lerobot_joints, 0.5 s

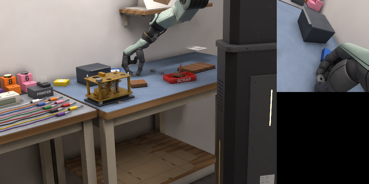R joints -15 39 34 37 -58 -75, 680 276 20, 0 0 -100, 29 96 0, 17, tips 19 36 149, 31 73 150, 9 72 150, -13 48 80. Torso joints 809. Base. Camera -1268 537 510, 95 -14 -29, -15 -99 -4
{"j1.pos": -14.6, "j2.pos": 39.3, "j3.pos": 33.9, "j4.pos": 37.4, "j5.pos": -57.9, "j6.pos": -74.6, "grip.pos": 15, "thumb_x.pos": 19.1, "thumb_y.pos": 36.2, "thumb_z.pos": 149.0, "index_x.pos": 31.1, "index_y.pos": 72.5, "index_z.pos": 150.5, "middle_x.pos": 8.6, "middle_y.pos": 71.7, "middle_z.pos": 150.3, "ring_x.pos": -13.5, "ring_y.pos": 48.3, "ring_z.pos": 79.9, "t1.pos": 808.6, "forward.pos": 0.0, "left.pos": 0.0, "turn_left.pos": 0.0}

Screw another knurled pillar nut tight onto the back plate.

{"j1.pos": -14.7, "j2.pos": 39.1, "j3.pos": 34.6, "j4.pos": 37.3, "j5.pos": -58.2, "j6.pos": -74.2, "grip.pos": 0, "thumb_x.pos": 21.4, "thumb_y.pos": 55.7, "thumb_z.pos": 142.8, "index_x.pos": 28.9, "index_y.pos": 62.7, "index_z.pos": 146.8, "middle_x.pos": 7.5, "middle_y.pos": 62.8, "middle_z.pos": 145.9, "ring_x.pos": -13.5, "ring_y.pos": 48.3, "ring_z.pos": 73.6, "t1.pos": 808.5, "forward.pos": 0.1, "left.pos": 0.0, "turn_left.pos": 0.0}
